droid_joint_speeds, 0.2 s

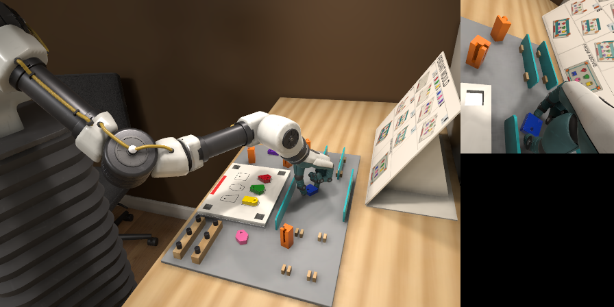R joints 12 43 71 40 -51 3, 471 -572 24, 0 0 -100, 97 -26 0, 15, tips 15 26 125, 15 69 125, 6 43 75, -10 40 66, -21 39 60. Torso joints 440. Base. Camera -175 -955 559, 61 62 -49, 67 -74 -10

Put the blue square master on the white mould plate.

[0.00, 0.00, 0.00, 0.00, 0.00, 0.00, 1.00, 0.000, 0.020, -0.009, 0.005, -0.050, -0.009, 0.001, 0.000, -0.013, 0.006, 0.000, -0.015, -0.001, -0.002, -0.008, 0.000, 0.000, 0.000, 0.00]
